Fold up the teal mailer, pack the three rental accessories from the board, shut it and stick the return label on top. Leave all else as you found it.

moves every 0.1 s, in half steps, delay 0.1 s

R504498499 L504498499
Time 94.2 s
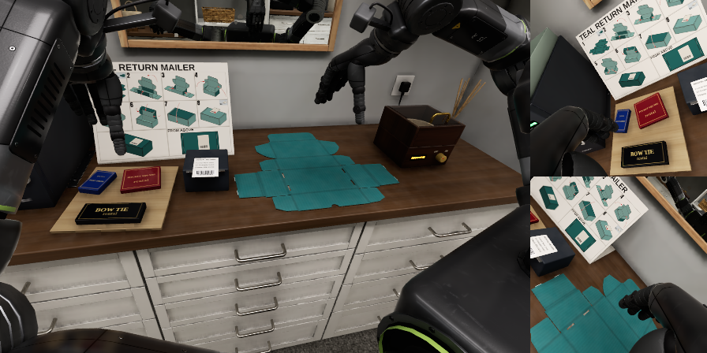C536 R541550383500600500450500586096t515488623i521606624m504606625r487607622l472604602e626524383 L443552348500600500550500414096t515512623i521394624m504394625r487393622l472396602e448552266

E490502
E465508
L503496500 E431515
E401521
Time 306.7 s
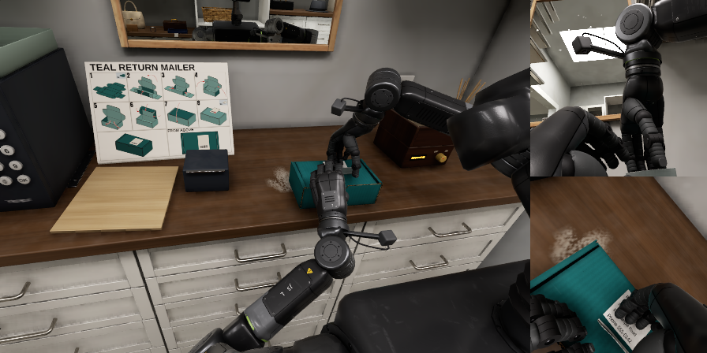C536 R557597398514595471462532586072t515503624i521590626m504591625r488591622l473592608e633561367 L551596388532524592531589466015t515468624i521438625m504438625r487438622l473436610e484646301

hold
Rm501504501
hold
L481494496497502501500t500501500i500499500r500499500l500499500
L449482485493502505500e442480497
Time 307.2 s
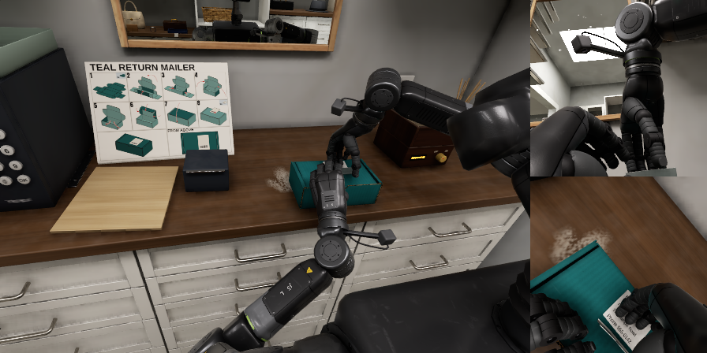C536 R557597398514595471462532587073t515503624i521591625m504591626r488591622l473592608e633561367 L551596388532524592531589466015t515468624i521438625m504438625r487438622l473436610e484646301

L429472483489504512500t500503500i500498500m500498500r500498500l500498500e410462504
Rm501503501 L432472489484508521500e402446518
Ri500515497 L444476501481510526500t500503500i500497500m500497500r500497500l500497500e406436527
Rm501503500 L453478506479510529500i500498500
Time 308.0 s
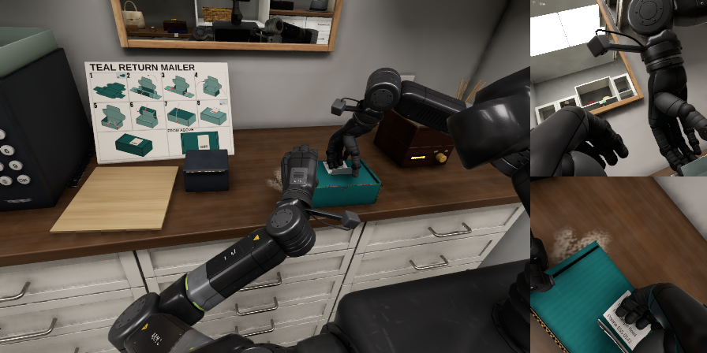C536 R557597398513595471462532587073t515503624i521592625m504591625r488591622l473592608e633561367 L532589385530550581504585447024t515472624i521434625m504433625r487433622l472431610e454625307

R502526501i501514498 L458482509477510528500t500503500i500497500m500498500r500498500l500497500
L457482508477510528500i500498500r500498500
L467484506483508522500e457422499
Ri501514498 L482492504
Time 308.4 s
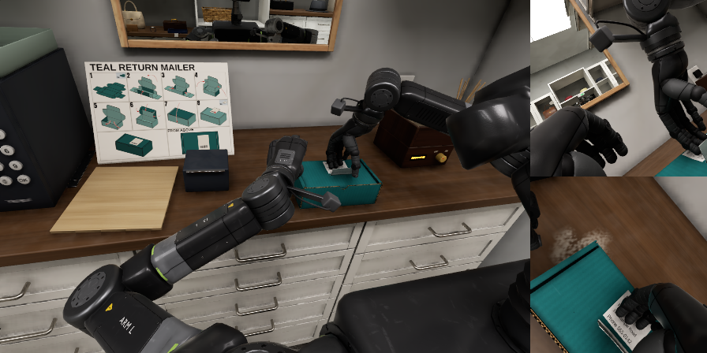C536 R557597398513595471462532587073t515503624i521591625m504591625r488591622l473592608e633561367 L524586386524566571484575436029t514475624i521431625m504431625r487431622l472428610e442608309

hold
hold
hold
Ri502514498m500503500
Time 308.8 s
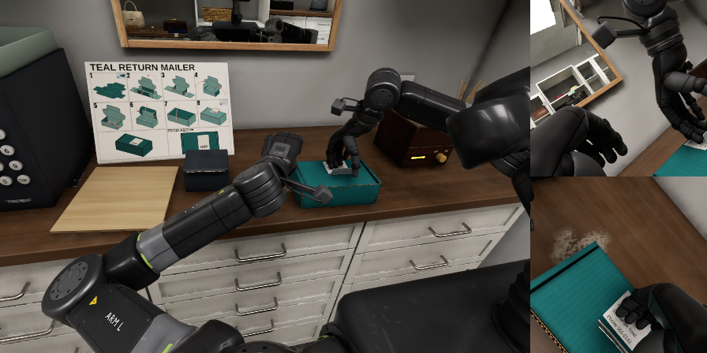C536 R557597398513595471462532587073t515503624i521591625m505591625r488591622l473592608e633561367 L521585386522569569479572434030t514475624i521431625m504431625r487430622l472428610e439602308

hold
Rm499503500
L501500503
Ri502514498
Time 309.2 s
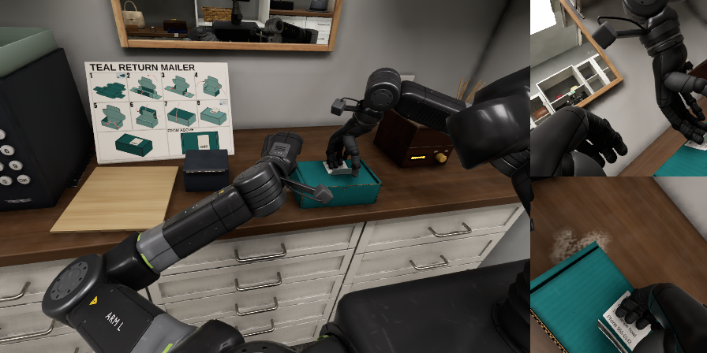C536 R557597398513595471462532587073t515503624i521591625m505591625r488591622l473592608e633561367 L521585386522569569480572434030t514475624i521431625m504431625r487430622l472428610e439602308

Rm499502501
hold
hold
R501516498492502493500
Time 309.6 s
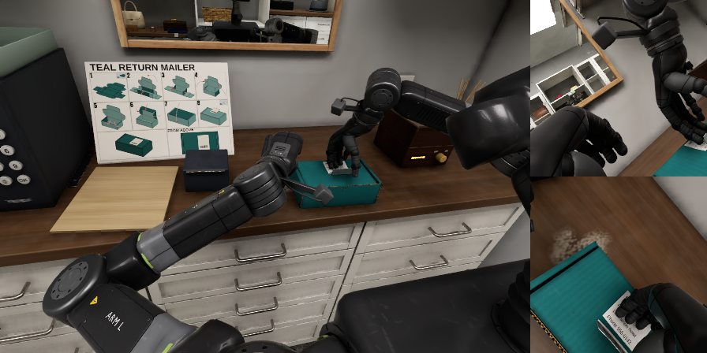C536 R557597399513595471462532587073t515503624i521591626m504591625r488591622l473592608e633561367 L521585386522569569480572434030t514475624i521431625m504431625r487430622l472428610e439602308

R503508495492504493500
R504508489
R504508481495502497500i502512498
R505510475i502510498m500499500
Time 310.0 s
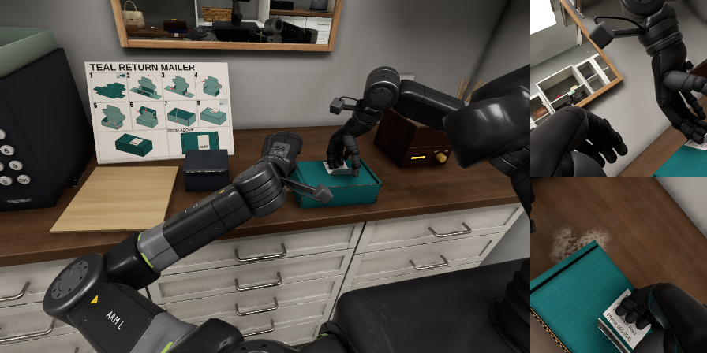C536 R558597398514594469464534587075t515503624i521594626m504593626r488591622l473592608e633560367 L521585386522569569480572434030t514475624i521431625m504431625r487430622l472428610e439602308

R505510471i502506498
R503510470i502501499m501498499
R503510470i502495501
R504508468i502490503
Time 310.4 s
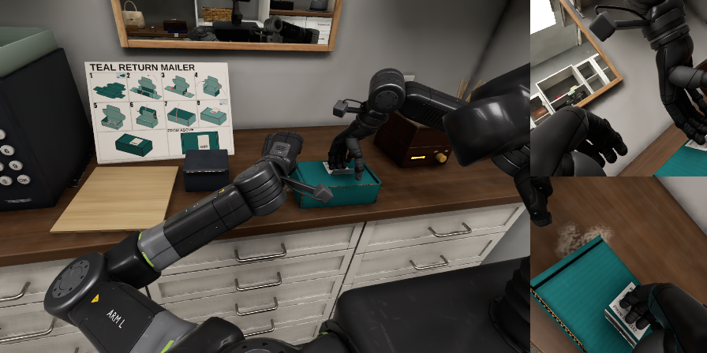C536 R558597394513594470464533587081t515503624i521606622m504592626r488591622l473592608e635560366 L521585387522569568480572434030t514475624i521431625m504431625r487430622l472428610e439602309

R504508468i502487503
R506508469i501486503 L501498498499500502500
R507506472i500488502m500499500
R505504480i499491501
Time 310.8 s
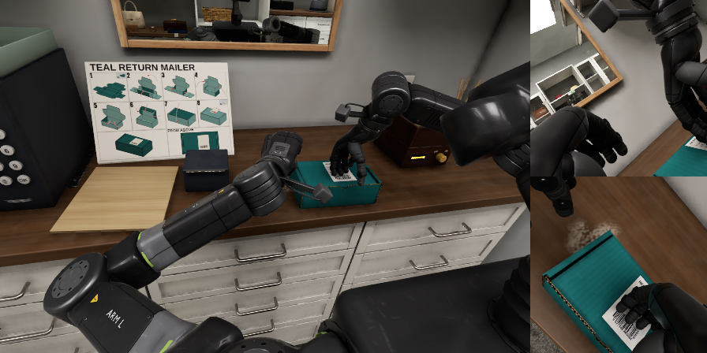C536 R559597389514594469464534587075t515503624i523595625m504591625r488591622l473592608e637561366 L521585386522570568479572434030t514475624i521431625m504431625r487430622l472428610e439602309

hold
Ri499497500 L501500498
Ri499500500
hold
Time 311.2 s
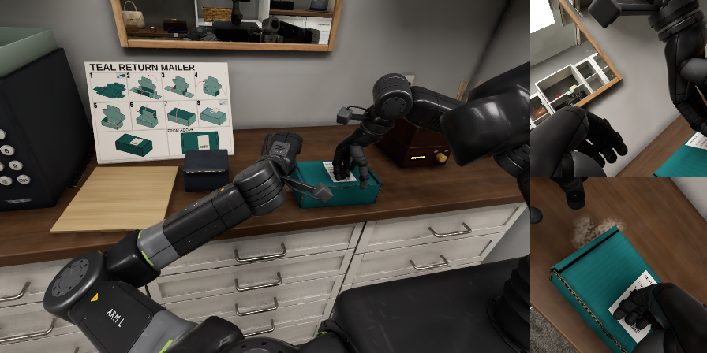C536 R559598386515594468464535587070t515503624i522587626m504591625r488591622l473592608e637561365 L521585387522570568479572433030t514475624i521431625m504431625r487430622l472428610e439602309

R498504499i499502500
R492512502499502497500i499503500
R500514509m500501501
R519512515i500506499
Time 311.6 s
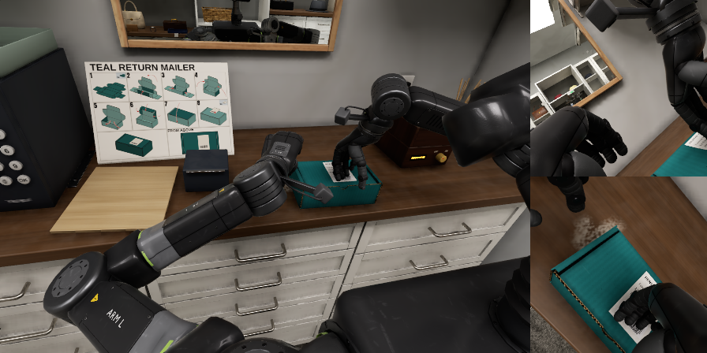C536 R558598387515594468465535587068t515503624i520584626m504589625r488591622l473592608e636561366 L521585386522570568479572433030t514476624i521431625m504431625r487430622l472428610e439602309

R529510530497500498500i501509499m499504501
R522510547i500511499m499505501e503502499
R506510559i500512499m499507501
R497508563i499513499m499508501
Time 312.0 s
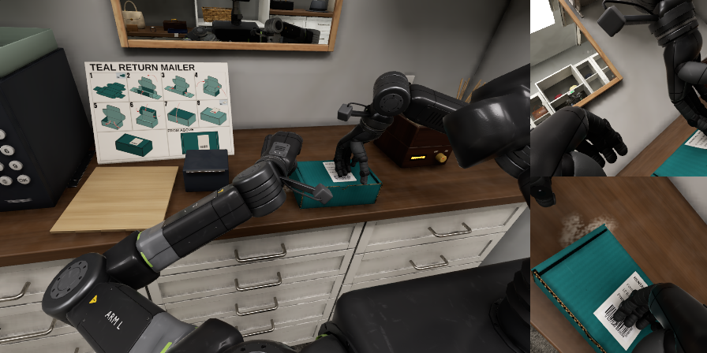C536 R561598394515593468465536586067t515503624i521584625m504586625r488591622l473592608e636561366 L521585386522570568479572433030t514476624i521431625m504431625r487430622l472428610e439602308

R487510555i499514499m499509501
R475510543i499515499
R472512516i500515499m499510500
R480514482i500515498m500510500
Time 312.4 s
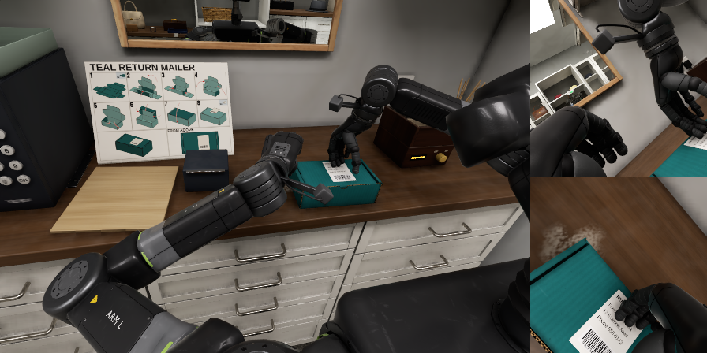C536 R558597402515593468465535587070t515503624i520588625m503589626r488591622l473592608e631561367 L521585386522570568479572433030t514476624i521431625m504431625r487430622l472428610e439602308

R492516454i501514498
R501518438
R504520445i502505499m501502500
R503520463i505497501m501499500
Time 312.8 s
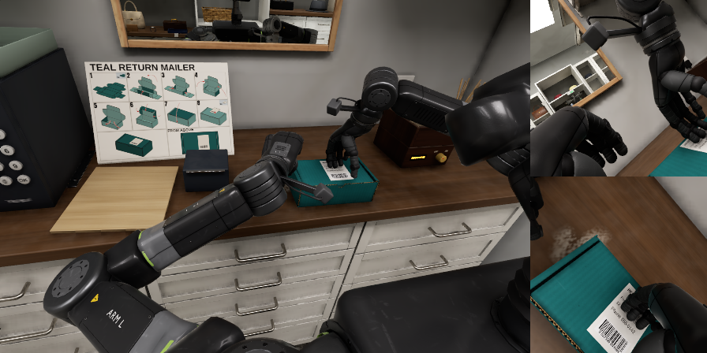C536 R557597396514594470466533588083t515503624i517606622m503597625r488591622l473592608e632560367 L521585387522570568479572433030t514476624i521431625m504431625r487430622l472428610e439602308

Ri506490504m501497501
Ri506485505m501496501
Ri506481505m501496501
R501516489i505497501m500501499r500507500l499507497 Lt501502500i500498500m500498500r500498500l500498500
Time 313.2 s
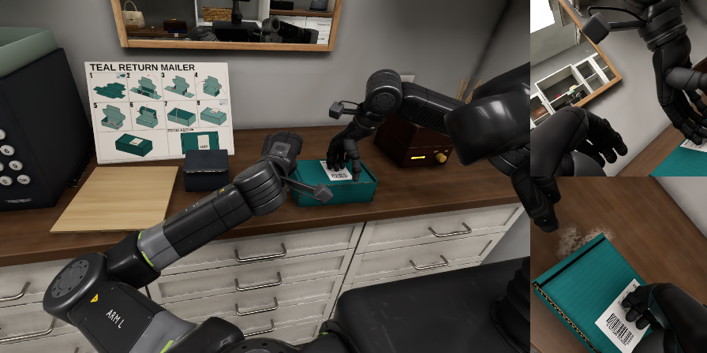C536 R557597394514595471466532588082t515503624i519607622m504594626r488591622l473592608e633561366 L521585387522570568479572433030t514476624i521431625m504431625r487430622l472428610e439602308

R509494489t500509501i502501500m500499500e498490499 L499494497t501504500i500496500m500496500r500496500l500496500
R519466488t500496500i501490502m500501499r500502500l499503499e503476495 L497490494t500502500i500498500m500498500r500498500l500499500
R534448489t500494500i500486503m500501500r500499500 L493486492t500506500i500494500m500494500r500494500l500495500
R545446489i499491502m500501500r500498500 L493486492t500502500i500498500m500498500r500498500l500499500
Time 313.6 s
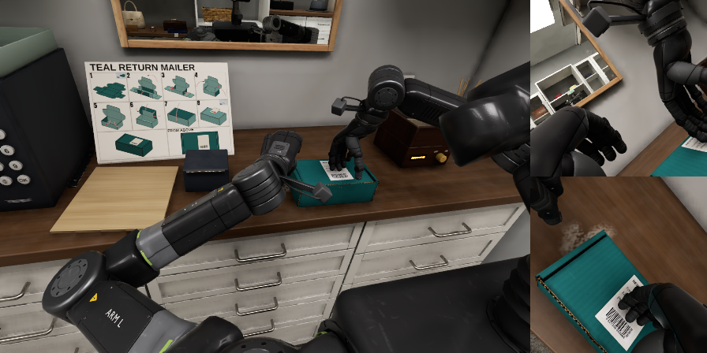C536 R559593392515593468465536587077t515504625i522599625m504594625r488597622l472597606e634559366 L521584386522570568479571433036t515478624i521428625m504428625r487427622l472425610e439602309

R554460487t500493499i499503500m500504500r500503500l500502499 L494488490t500507500i500494500m500493500r500494500l500493500
R555468488t500497500i500503500m500502500r500501500l500501499 L495488493t500502500i500499500m500499500r500499500l500498500
R557470489t500494500i500506500m500506500r500506500l500504498 L494488494t500507500i500494500m500494500r500494500l500494499
R554468489t500499500i500502500m500501500r500501500l500502499 L492488493t500501500i500499500m500499500r500499500l500499500
